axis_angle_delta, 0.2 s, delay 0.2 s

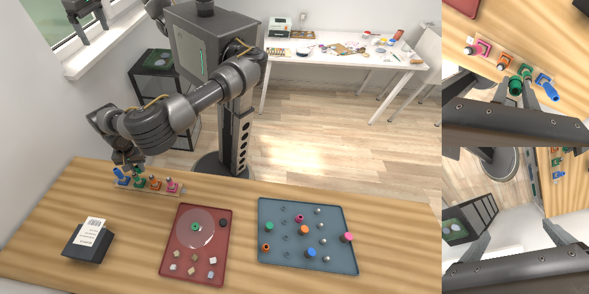R 390 -229 1351, 1 -9 -100, 79 61 -5, 110. L 517 100 949, -1 0 -100, 84 -54 -1, 27. Base. Camera 522 675 1646, -39 -50 -78, -78 63 -2

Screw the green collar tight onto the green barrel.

right position: 0.0 0.0 0.0
left position: 2.6 -3.0 -1.4; rotation: 0.08 -0.30 0.95 2.2; gripper: 0.0
base: 0.0 0.0 0.0
